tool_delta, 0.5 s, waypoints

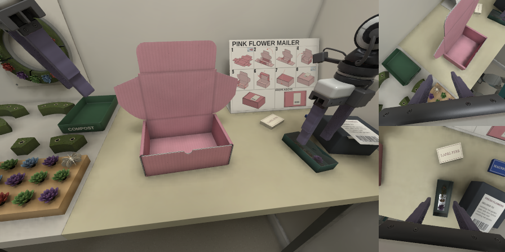R 355 295 338, 0 100 0, 97 0 23, 71. L -232 128 310, 20 94 28, 82 0 -58, 60. Base. Head -10 37. Camera 362, 0 60 80, 100 0 0

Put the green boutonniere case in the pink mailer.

R501504549500500500491 L500500500500500500500 B500500500 E501500
